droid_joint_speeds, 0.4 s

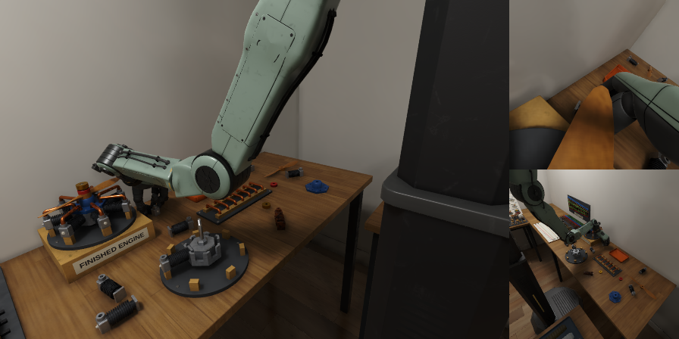R joints -14 23 70 -37 -84 93, 691 32 26, 16 5 -99, 27 -96 0, 30, tips 20 31 149, 31 80 150, 8 80 150, -13 48 80. Torso joints 691. Base. Camera -128 380 475, 63 -68 -38, -75 -66 -5

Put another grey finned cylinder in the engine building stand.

[0.00, 0.00, -0.01, 0.00, 0.00, 0.00, 0.92, 0.002, 0.036, -0.009, -0.002, -0.018, -0.004, -0.001, -0.017, -0.006, 0.000, 0.001, -0.006, 0.000, 0.000, 0.000, 0.000]
